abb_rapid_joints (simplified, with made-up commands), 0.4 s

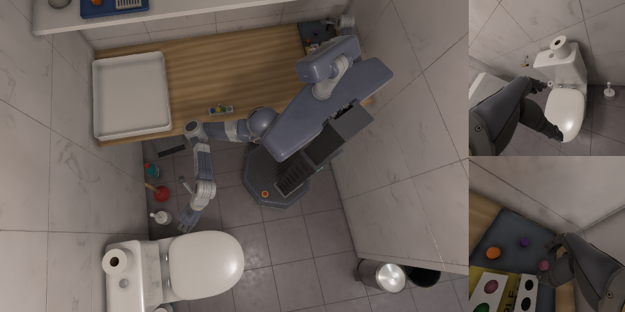R joints 83 38 -45 84 23 -74 7, 412 -595 887, 0 1 -100, 74 -67 -1, 42, tips 15 18 125, 24 75 126, 6 75 125, -10 40 65, -21 39 59. L joints 51 69 73 107 -46 -86 -44, 6 640 1014, 0 0 -100, 22 -97 0, 96, tips 15 12 123, 21 -106 124, 4 -106 125, -13 -107 122, -28 -104 102. Torso joints 598. Base. Camera -179 542 2205, 23 -17 -96, -60 -80 0
T_ROB_R: MoveAbsJ [83.4,37.6,-44.8,84.3,23.2,-74.1,7.1], v10, fine, tool0;
T_ROB_R: g_MoveTo 41.6;
T_ROB_R: Set_thumb [14.8,18.5,124.6];
T_ROB_R: Set_index [24.1,75.1,125.6];
T_ROB_R: Set_middle [6.2,75.2,125.3];
T_ROB_R: Set_ring [-9.8,39.8,65.4];
T_ROB_R: Set_little [-21.0,38.9,59.4];
T_ROB_L: MoveAbsJ [51.2,68.5,72.5,107.4,-46.4,-86.2,-44.5], v10, fine, tool0;
T_ROB_L: g_MoveTo 96.0;
T_ROB_L: Set_thumb [15.1,12.0,123.1];
T_ROB_L: Set_index [21.1,-105.7,124.2];
T_ROB_L: Set_middle [4.0,-106.2,125.3];
T_ROB_L: Set_ring [-12.5,-106.9,121.5];
T_ROB_L: Set_little [-28.1,-104.4,102.2];
Set_torso [598.4];
Set_base [0.0,0.0,0.0];

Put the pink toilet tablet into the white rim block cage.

T_ROB_R: MoveAbsJ [83.7,39.0,-43.4,78.5,25.0,-70.1,3.5], v80, fine, tool0;
T_ROB_R: g_MoveTo 41.9;
T_ROB_R: Set_thumb [14.9,18.4,124.7];
T_ROB_R: Set_index [24.0,75.5,125.5];
T_ROB_R: Set_middle [5.7,75.4,125.2];
T_ROB_R: Set_ring [-9.8,39.9,65.2];
T_ROB_R: Set_little [-20.9,39.5,58.7];
